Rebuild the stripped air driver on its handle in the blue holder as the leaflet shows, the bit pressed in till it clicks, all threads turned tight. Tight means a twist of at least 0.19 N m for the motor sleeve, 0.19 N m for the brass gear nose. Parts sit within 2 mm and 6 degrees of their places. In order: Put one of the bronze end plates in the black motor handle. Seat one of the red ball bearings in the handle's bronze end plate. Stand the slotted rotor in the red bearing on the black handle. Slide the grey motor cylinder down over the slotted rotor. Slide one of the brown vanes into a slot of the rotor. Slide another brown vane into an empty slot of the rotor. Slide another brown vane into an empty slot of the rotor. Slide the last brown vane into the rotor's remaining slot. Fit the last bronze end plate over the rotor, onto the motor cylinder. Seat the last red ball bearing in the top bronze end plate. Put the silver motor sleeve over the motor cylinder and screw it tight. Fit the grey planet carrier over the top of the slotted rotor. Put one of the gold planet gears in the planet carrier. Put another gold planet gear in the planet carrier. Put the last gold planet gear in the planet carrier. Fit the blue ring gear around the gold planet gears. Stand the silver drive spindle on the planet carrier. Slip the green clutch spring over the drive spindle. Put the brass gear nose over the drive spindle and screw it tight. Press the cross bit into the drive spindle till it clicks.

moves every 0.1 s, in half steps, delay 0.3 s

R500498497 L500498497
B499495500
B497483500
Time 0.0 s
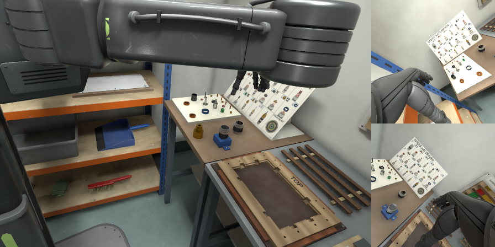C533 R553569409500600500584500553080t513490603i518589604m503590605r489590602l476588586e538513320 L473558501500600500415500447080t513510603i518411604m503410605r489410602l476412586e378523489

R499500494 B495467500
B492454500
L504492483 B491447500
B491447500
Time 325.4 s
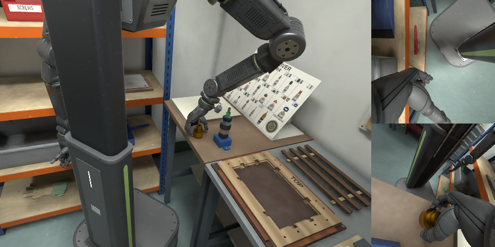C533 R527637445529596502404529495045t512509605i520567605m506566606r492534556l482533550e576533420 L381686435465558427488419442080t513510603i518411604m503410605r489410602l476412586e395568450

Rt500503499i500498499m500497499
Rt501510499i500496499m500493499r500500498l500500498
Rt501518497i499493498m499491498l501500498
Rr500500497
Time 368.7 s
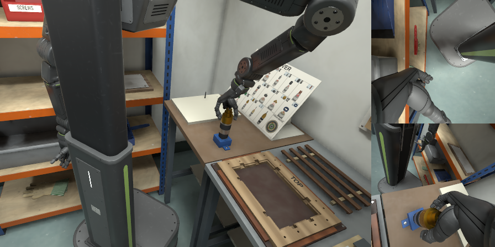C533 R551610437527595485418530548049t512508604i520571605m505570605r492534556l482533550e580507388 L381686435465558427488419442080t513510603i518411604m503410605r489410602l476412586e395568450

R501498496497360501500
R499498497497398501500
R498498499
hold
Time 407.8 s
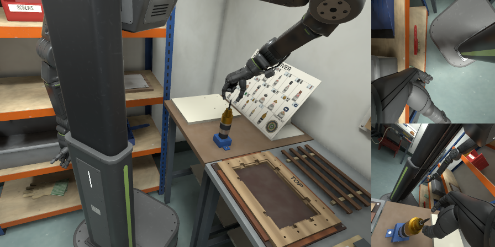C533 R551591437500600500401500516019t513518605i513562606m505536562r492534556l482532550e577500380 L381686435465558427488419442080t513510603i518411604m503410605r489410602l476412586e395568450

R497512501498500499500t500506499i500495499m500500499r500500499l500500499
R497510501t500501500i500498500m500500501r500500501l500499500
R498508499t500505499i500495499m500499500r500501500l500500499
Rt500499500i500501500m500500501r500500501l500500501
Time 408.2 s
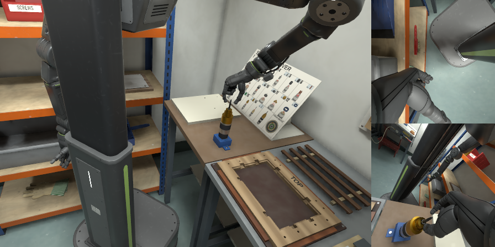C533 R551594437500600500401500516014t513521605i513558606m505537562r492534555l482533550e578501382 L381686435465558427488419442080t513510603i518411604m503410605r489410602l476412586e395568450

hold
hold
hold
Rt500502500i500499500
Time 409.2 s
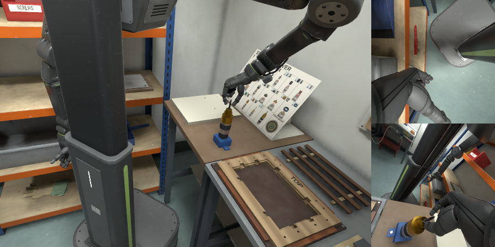C533 R551595437500600499401500516007t513526604i513554605m505537562r492534556l482533550e578502383 L381686435465558427488419442080t513510603i518411604m503410605r489410602l476412586e395568450

Rt500503500i501496500
Rt500503500i501496500
Rt499504500i500496500
Rt500501500i500499500
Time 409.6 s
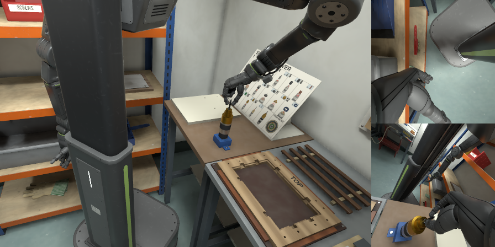C533 R551595437500600499401500516001t513530604i513549605m505537562r492534556l482533550e578502383 L381686435465558427488419442080t513510603i518411604m503410605r489410602l476412586e395568450

Rt500502499i500498499m500500499r500500498l501500499
Rt501504499i501496499m500500498l501500498
R499498502m500500497
R499494502t500504499r500501498
R499492502l500501499
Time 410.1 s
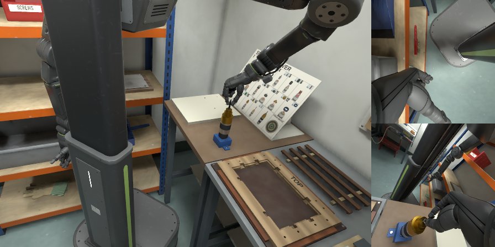C533 R551595437500600499401500516000t513531604i514547605m505537562r492534555l482533550e578502383 L381686435465558427488419442080t513510603i518411604m503410605r489410602l476412586e395568450

R497490501
R498490499
hold
R497494501
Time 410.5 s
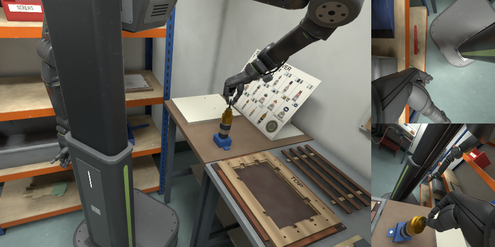C533 R551594437500600499401500516000t513532605i514547606m505537559r492534553l482533548e578502382 L381686435465558427488419442080t513510603i518411604m503410605r489410602l476412586e395568450

R497496501
hold
hold
Rt501503499i500497499
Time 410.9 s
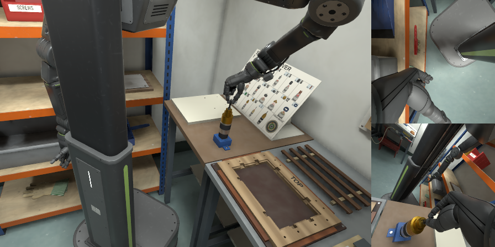C533 R551593437500600499401500516000t513532604i514546606m505537559r492534553l482534548e578501382 L381686435465558427488419442080t513510603i518411604m503410605r489410602l476412586e395568450

Rt500501500i500499500
Rt500499500i500501500
Rt500498500i500501500
Rt500498500i500502500
Rt500497500i500503500
Rt500494500i499506500m500500501r500500501l500500501
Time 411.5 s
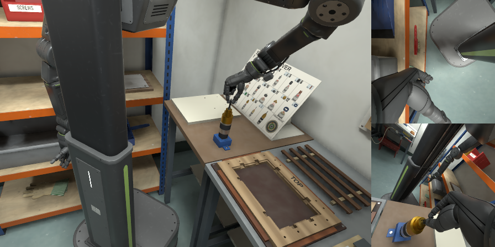C533 R551593437500600499401500516000t513531605i514547606m505537559r492534553l482534548e578501382 L381686435465558427488419442080t513510603i518411604m503410605r489410602l476412586e395568450

Rt500490500i499511500m500500502r500500502
Rt500486500i499515500
Rt500483500i499517500l500500501
Rt500482500i500517499m500500501r500499501
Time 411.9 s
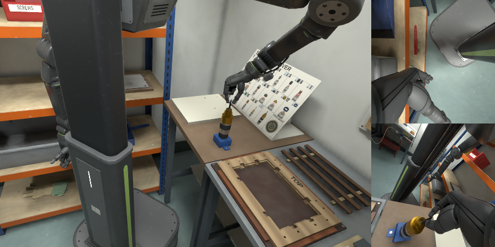C533 R551593437500600499401500516003t512528605i514550606m505537560r492534553l482534548e578501382 L381686435465558427488419442080t513510603i518411604m503410605r489410602l476412586e395568450

Rt500488500
Rl500499501
Ri500502500
hold
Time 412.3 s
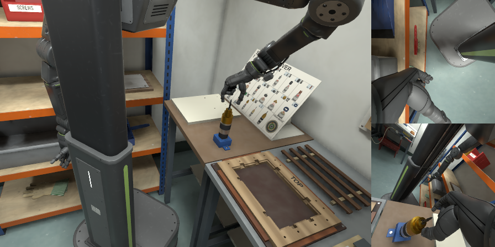C533 R551593437500600499401500516031t512509605i513570606m505537561r492534555l482534549e578501382 L381686435465558427488419442080t513510603i518411604m503410605r489410602l476412586e395568450

hold
R497498501
R497488501
R497474501
R498456499
R494444494
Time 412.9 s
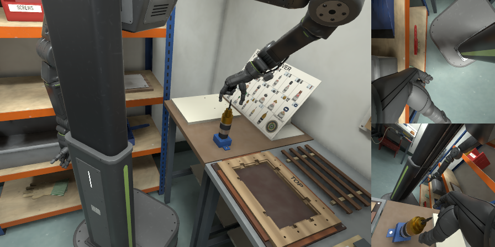C533 R551593437500600499401500516041t512503605i513576605m505537562r492533555l482533550e578501382 L381686435465558427488419442080t513510603i518411604m503410605r489410602l476412586e395568450

R481440473e473472447
R467444452e459470432 Le500500500
R457456436
R455464436
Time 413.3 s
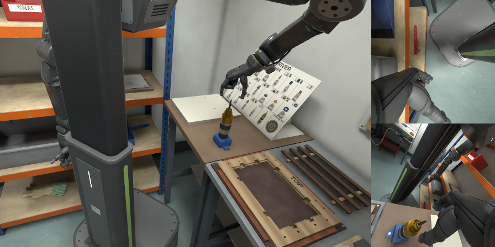C533 R551586437500600500401500516041t512503605i513576605m505537562r492533555l482533550e577499378 L381686435465558427488419442080t513510603i518411604m503410605r489410602l476412586e395568450

R461472446
R472476462
R484484478
R492492491500500500500
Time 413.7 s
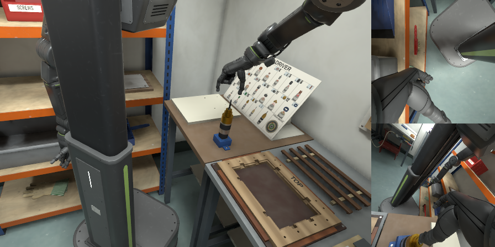C533 R544578426500600500401500516041t512503605i513576605m505537562r492533555l482533550e569493367 L381686435465558427488420442080t513510603i518411604m503410605r489410602l476412586e395568450

hold
hold
hold
hold
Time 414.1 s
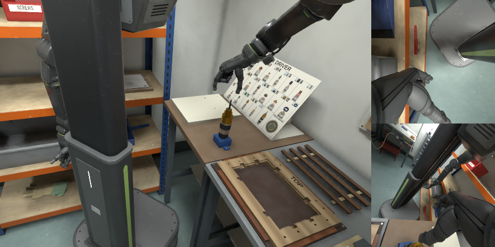C533 R542576422500600500401500516041t512503605i513576605m505537562r492533555l482533550e564490362 L381686435465558427488420442080t513510603i518411604m503410605r489410602l476412586e395568450

hold
hold
hold
hold
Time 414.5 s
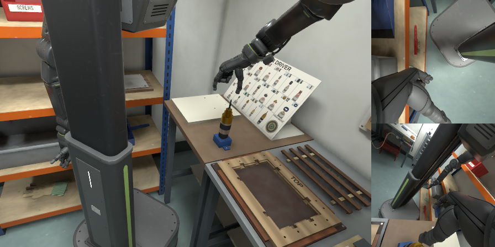C533 R542576422500600500401500516041t512503605i513576605m505537562r492533555l482533550e564490362 L381686435465558427488419442080t513510603i518411604m503410605r489410602l476412586e395568450

hold
hold
hold
hold
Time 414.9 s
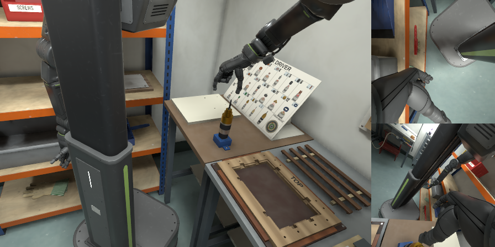C533 R542576422500600500401500516041t512503605i513576605m505537562r492533555l482533550e564490362 L381686435465558427488419442080t513510603i518411604m503410605r489410602l476412586e395568450

done
